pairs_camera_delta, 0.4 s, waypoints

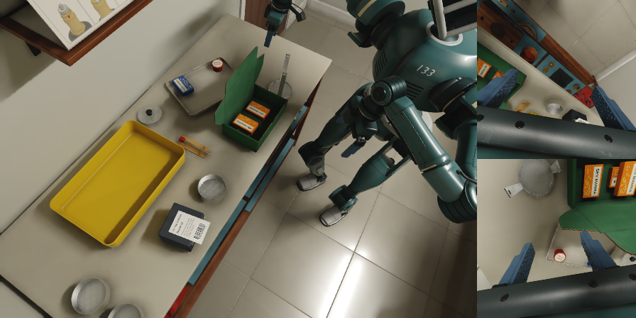R 121 -458 1176, -17 52 84, -37 75 -54, 69. L 311 -67 921, -23 46 86, -3 88 -48, 110. Base. Camera 1071, 5 -48 -88

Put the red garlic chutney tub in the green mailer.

R: position x=-64 y=-37 z=+62 rotation rx=-0.1 ry=-3.4 rz=-6.0 | L: position x=+0 y=+0 z=+0 | base forward=+0 left=+0 turn_left=+0.0
